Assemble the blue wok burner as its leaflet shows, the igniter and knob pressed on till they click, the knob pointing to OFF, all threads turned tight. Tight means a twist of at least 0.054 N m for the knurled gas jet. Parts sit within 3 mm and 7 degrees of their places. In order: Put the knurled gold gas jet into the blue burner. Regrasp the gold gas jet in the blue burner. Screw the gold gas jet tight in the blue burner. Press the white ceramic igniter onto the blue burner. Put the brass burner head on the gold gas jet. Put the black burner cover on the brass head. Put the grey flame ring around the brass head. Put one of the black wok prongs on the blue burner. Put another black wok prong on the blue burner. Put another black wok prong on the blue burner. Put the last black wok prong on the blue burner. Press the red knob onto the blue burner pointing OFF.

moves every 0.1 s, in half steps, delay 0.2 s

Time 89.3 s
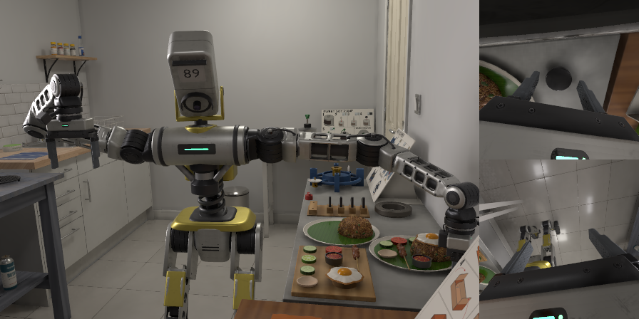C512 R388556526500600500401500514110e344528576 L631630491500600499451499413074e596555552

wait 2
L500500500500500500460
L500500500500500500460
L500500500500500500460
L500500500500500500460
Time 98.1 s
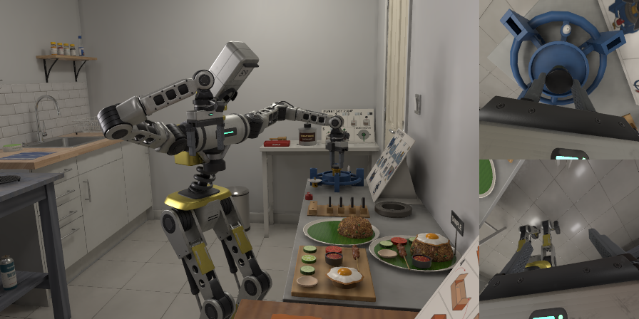C512 R474556568500600500435500424110e408529557 L613611745501600500548499412050e546543770

hold
L500500500
L500498500
L500488500
L500478496
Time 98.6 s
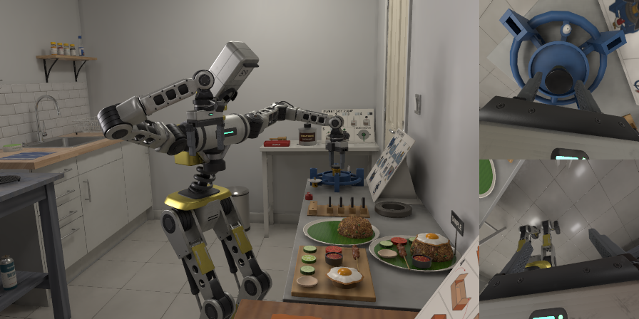C512 R474556568500600500435500424110e408528557 L613611745501600500548499412064e546543770

L501470468
L501470436
L504482405
L508496385
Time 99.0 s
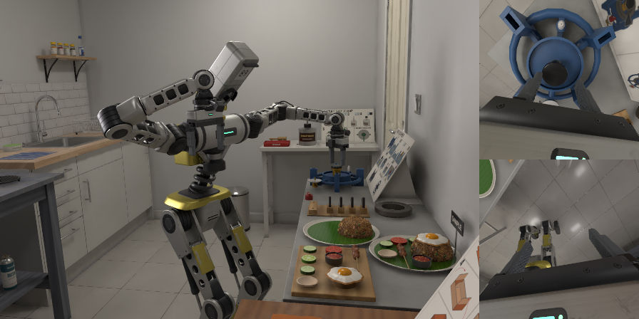C512 R474556568500600500435500424110e408528557 L613606740501600500548499412064e546543770

L513508376
L517516377
L519518379500502500500
L521518379
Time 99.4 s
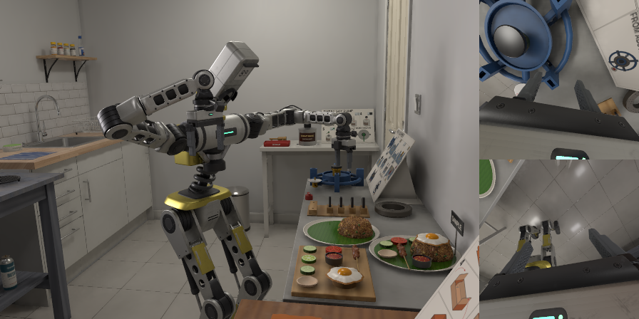C512 R474556568500600500435500424110e408528557 L615606715501600500548500412064e557548763

L527518380
L531518382e558534403
L535518381
L540518383
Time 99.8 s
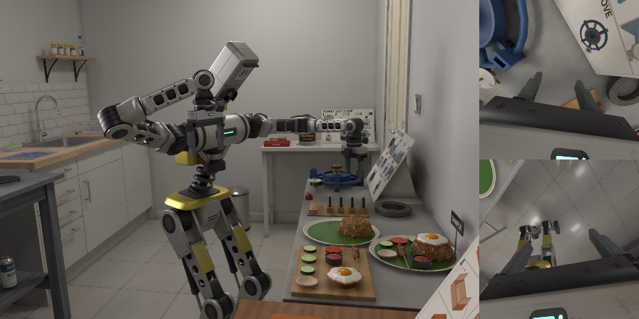C512 R474556568500600500435500424110e408528557 L621610689500600500548500412064e572559746

L544520387500502500500
L546520390
L540520407
L534520426
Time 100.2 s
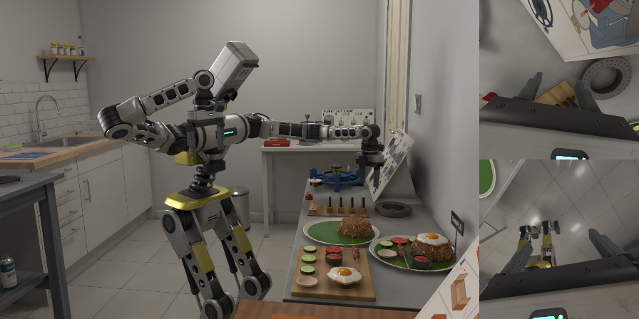C512 R474556568500600500435500424110e408529557 L630614663500600501547501412064e582564721

L525516453
L514512476
L507510493
L504506498
